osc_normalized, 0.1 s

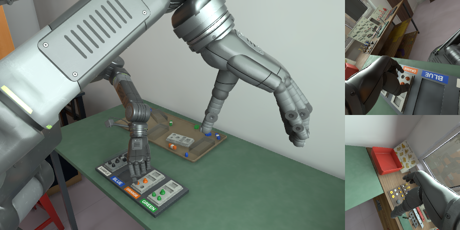R 581 -179 472, 0 0 -100, 100 0 0, 96, tips 15 -12 123, 21 106 124, 4 106 125, -13 107 122, -28 104 102. L 279 197 53, 3 -4 -100, -17 98 -4, 21, tips 15 -21 124, 15 -72 125, 6 -43 74, -10 -40 66, -22 -39 59. Base. Camera 529 -522 661, -14 88 -45, 99 14 -3

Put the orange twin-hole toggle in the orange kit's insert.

[-0.002, 0.000, 0.001, 0.000, 0.000, 0.000, -1.00, 0.000, 0.000, 0.000, 0.000, 0.000, 0.000, 0.000, 0.000, 0.000, 0.000, 0.000, 0.000, 0.000, 0.000, 0.000, -0.028, 0.128, 0.045, 0.000, 0.000, 0.161, 0.56, 0.000, 0.000, 0.000, 0.000, 0.000, 0.000, 0.000, 0.000, 0.000, 0.000, 0.000, 0.000, 0.000, 0.000, 0.000, 0.000, 0.000, 0.000]
